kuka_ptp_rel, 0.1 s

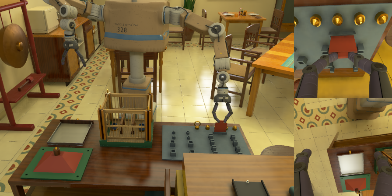R joints 126 41 -128 119 -66 17 73, 345 -302 329, 0 -1 -100, 0 100 -1, 126, tips 0 -74 146, 0 74 147. L joints 70 65 -119 62 -20 5 20, 421 606 98, 40 7 -91, -19 98 0, 19, tips 0 18 145, 0 -17 146. Torso joints 734. Base. Camera 1648 491 854, -86 -22 -47, -24 97 -1

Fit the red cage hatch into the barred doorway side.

R: PTP_REL {A1 0.03, A2 0.04, A3 0.00, A4 0.07, A5 -0.01, A6 -0.02, A7 0.03}
R: GRIP(115.3)
R: SET_thumb({thumb_x 0.0, thumb_y 12.0, thumb_z 0.0})
R: SET_index({index_x 0.0, index_y -11.9, index_z 0.0})
L: PTP_REL {A1 3.01, A2 2.27, A3 0.18, A4 3.45, A5 -2.67, A6 -1.28, A7 -0.88}
L: GRIP(3.6)
